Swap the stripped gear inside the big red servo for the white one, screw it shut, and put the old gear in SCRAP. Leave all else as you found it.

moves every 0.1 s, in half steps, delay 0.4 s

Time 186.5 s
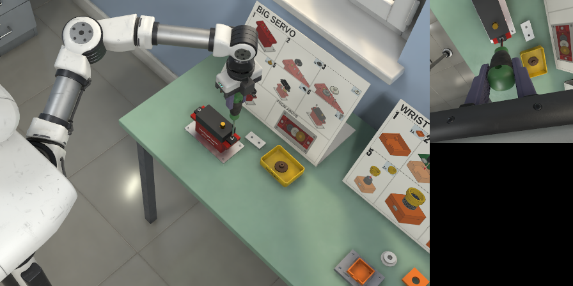C557 R526813484500600500587500550031e436757483

R501502499500620500500
R503502494501620501500
R502502496501620501500
R500502497500622500500
R500502500499620501500
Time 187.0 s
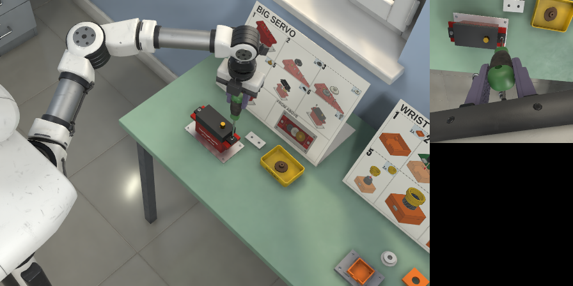C557 R527813484500600500584500446031e437763485

R502502496500620503500
R499502496501620501500
R499502496501622501500
R496502496501620501500
R497502497501620501500e503518503
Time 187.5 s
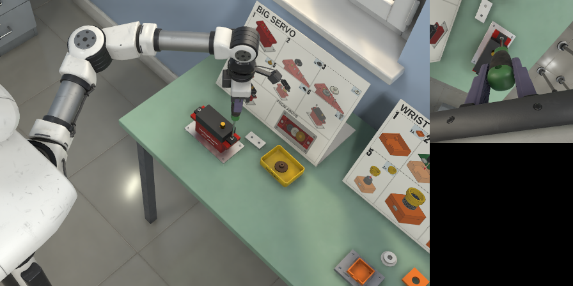C557 R527813483500600500488500401031e437767486

R497500500500620503500
R499500501500620503500
R494500503500620500500e494502503
R494500503500620500500e490490501
R497500503501620501500
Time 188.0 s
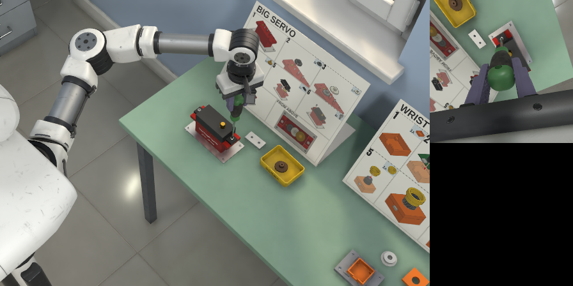C557 R526813482500600501406500467031e437771487

R499500501503612503500
R500490503501572501500
R499480501500518500500
R501482499500454500500
R503492497500406500500
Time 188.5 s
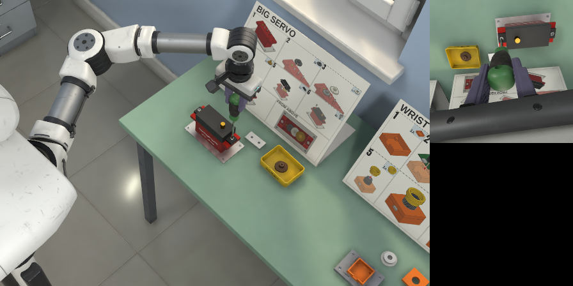C557 R525814483500600500429500570031e437771487

R501498499499386499500
R502500496500382497500
R504500499499382499500
R504500499499382499500
R504500502499380499500
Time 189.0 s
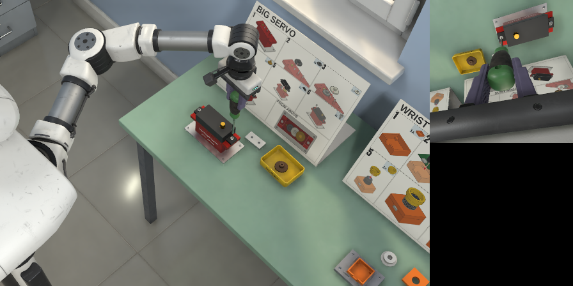C557 R526811483499600500426500567031e437769486

R503498503499380499500
R503498503499380499500
R500500500500382497500
R500500500500382497500
R503500503500380500500e502490496
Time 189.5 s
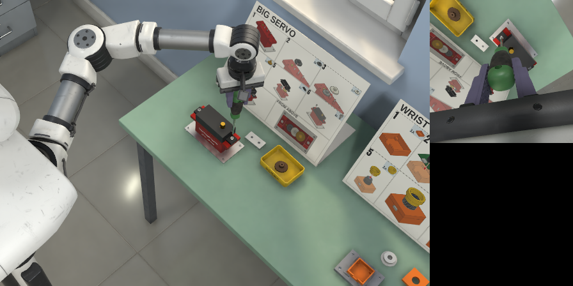C557 R526811482500600500406500465031e437766486

R501498504499380499500
R500500506499380499500
R497498506499380499500
R498498504499380499500
R500500503500382500500
